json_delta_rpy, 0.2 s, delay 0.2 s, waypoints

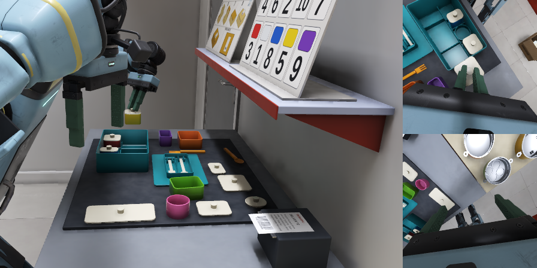R 311 -332 1140, -1 0 -100, -45 -90 1, 110. L 357 401 995, -34 -36 -87, -71 71 -1, 15. Base. Camera 375 -954 1330, 16 94 -30, 99 -15 5

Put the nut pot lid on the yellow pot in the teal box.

{"right": {"position": {"x": 0.0, "y": 0.4, "z": -0.1}, "rotation": {"roll": 0.1, "pitch": 0.0, "yaw": 0.2}}, "left": {"position": {"x": -57.2, "y": -83.7, "z": 22.4}, "rotation": {"roll": -0.2, "pitch": 0.4, "yaw": 0.4}, "grip": 0.00}, "base": {"forward": 0.0, "left": -0.1, "turn_left": 0.0}}
